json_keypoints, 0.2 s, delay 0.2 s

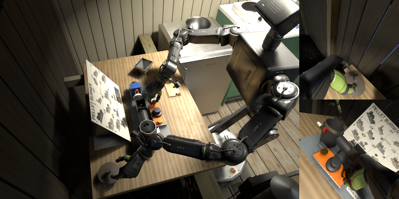R 529 -50 72, -1 0 -100, 92 39 -1, 12, tips 16 28 124, 16 65 125, 7 45 63, -10 43 56, -22 42 51. L 756 326 110, 72 -26 -65, -33 -94 2, 35, tips 15 -12 124, 15 -81 125, 6 -44 74, -10 -40 66, -21 -39 60. Base. Camera 651 668 970, -8 -63 -77, -99 14 0
{"right": {"points": [530.7, -49.8, 192.3, 514.6, -56.0, 72.5, 543.7, -43.8, 72.1], "thumb": [16.2, 28.2, 124.2], "index": [15.9, 64.7, 125.5], "middle": [6.5, 44.9, 62.7], "ring": [-10.2, 43.4, 55.5], "little": [-22.0, 41.7, 50.6]}, "left": {"points": [670.1, 358.2, 187.3, 746.8, 300.4, 110.3, 765.2, 352.4, 109.4], "thumb": [14.8, -12.3, 124.3], "index": [15.1, -81.4, 125.3], "middle": [6.5, -43.6, 73.9], "ring": [-9.8, -40.5, 65.9], "little": [-21.0, -38.8, 59.7]}, "base": [0.0, 0.0, 0.000]}

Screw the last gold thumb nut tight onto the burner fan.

{"right": {"points": [529.1, -48.8, 188.0, 519.1, -55.0, 68.2, 537.6, -47.2, 67.9], "thumb": [18.0, 45.2, 119.2], "index": [18.1, 47.8, 120.3], "middle": [6.5, 45.0, 63.5], "ring": [-10.3, 43.7, 55.3], "little": [-21.5, 41.7, 50.5]}, "left": {"points": [670.2, 358.3, 187.2, 746.9, 300.7, 110.1, 765.3, 352.5, 109.3], "thumb": [14.8, -12.1, 124.3], "index": [15.2, -81.2, 125.3], "middle": [6.5, -43.4, 73.5], "ring": [-9.9, -40.6, 65.6], "little": [-20.7, -38.7, 59.7]}}
